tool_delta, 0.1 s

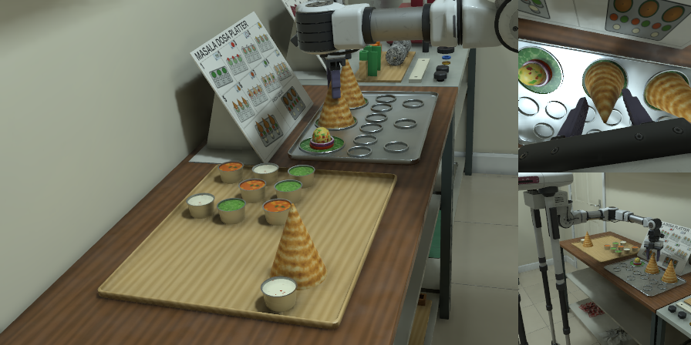R 137 536 1661, 0 100 0, -6 0 100, 56. Base. Camera 631, -4 41 91, 100 10 0

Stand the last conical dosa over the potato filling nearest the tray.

R500500488 B500500500
